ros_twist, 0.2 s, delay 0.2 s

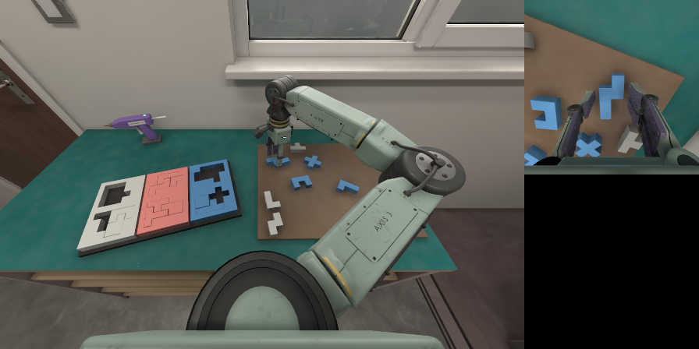R 711 -51 51, 1 1 -100, 94 35 1, 54. Base. Head 0 50. Camera 233 0 517, 64 0 -77, 0 -100 0

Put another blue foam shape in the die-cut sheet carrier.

twist: {linear: {x: -0.001, y: -0.002, z: -0.010}, angular: {x: 0.00, y: 0.00, z: 0.00}}
gripper: {position: 0.054}
cmd_vel: {linear: {x: 0.000, y: 0.000}, angular: {z: 0.00}}
head: {pan: 0.00, tilt: 0.00}
